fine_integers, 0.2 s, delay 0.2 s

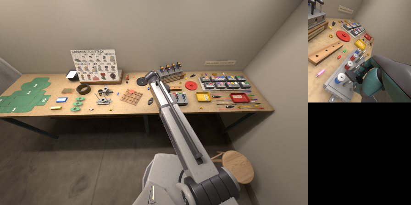R 601 311 988, 0 0 -100, 35 -94 0, 19, tips 15 31 121, 24 65 123, 7 66 122, -8 28 64, -17 31 56. Base. Camera 22 197 1678, 54 19 -82, 34 -94 0
60141,31144,98830,-30887,-5584,0,1934,1499,3097,12137,2424,6501,12280,651,6561,12232,-801,2832,6420,-1706,3089,5615,0,0,0

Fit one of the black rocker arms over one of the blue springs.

60275,31331,98779,-30863,-5876,28,477,1698,4543,11661,2290,5639,12084,612,5903,12009,-820,2839,6341,-1630,3089,5765,2,-12,0
